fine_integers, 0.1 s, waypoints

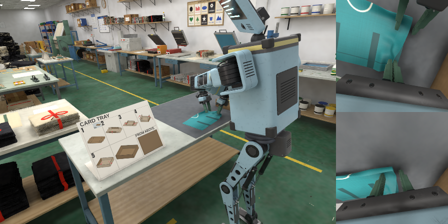R 446 -132 818, -36 0 -93, 11 -99 -4, 38. L 340 -130 836, 25 9 -97, 14 -99 -5, 2. Base. Camera -526 1073 1474, 71 -58 -40, -64 -76 -5
44554,-13176,81776,-30615,-1780,5745,3798,34013,-12969,83611,-30394,-2051,-3882,177,0,0,0

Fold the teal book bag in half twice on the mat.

44462,-12799,81485,-30578,-1806,5800,3672,34075,-12960,83630,-30395,-2051,-3883,0,0,21,3
